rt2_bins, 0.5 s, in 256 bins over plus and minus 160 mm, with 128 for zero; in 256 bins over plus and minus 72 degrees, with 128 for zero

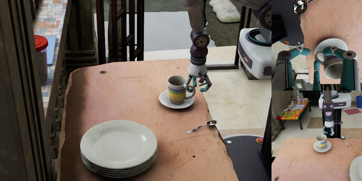R 305 2 97, -1 0 -100, 87 -49 -1, 33, tips 0 -23 111, 20 12 111, -20 12 111. Camera 631 1501 1056, -5 -84 -54, -100 6 0

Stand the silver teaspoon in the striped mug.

0 144 205 97 127 127 78 183 128 128 128 128 128 128 128 128 128
